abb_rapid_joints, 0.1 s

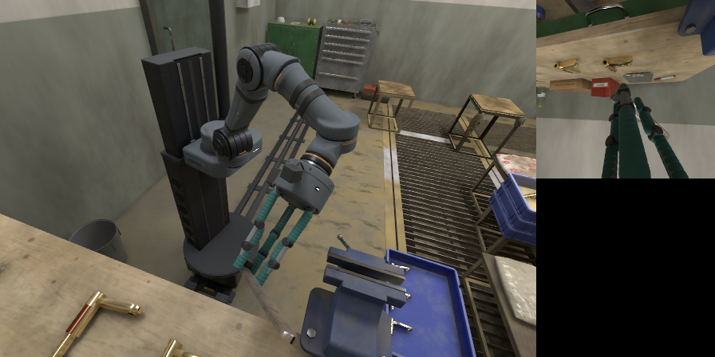R joints 30 -16 19 95 -86 82 -142, 522 -414 1059, -6 -84 -54, 74 33 -59, 34. Torso joints 647. Base. Camera 652 -594 1449, -40 65 -64, 83 55 4
MoveAbsJ [29.9,-15.6,19.4,95.0,-85.7,81.9,-142.1], vmax, fine, tool0;
g_MoveTo 34.4;
Set_torso [647.1];
Set_base [0.0,0.0,0.0];

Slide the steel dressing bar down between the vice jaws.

MoveAbsJ [27.2,-16.6,19.0,96.9,-88.2,83.3,-147.1], vmax, fine, tool0;
g_MoveTo 0.0;
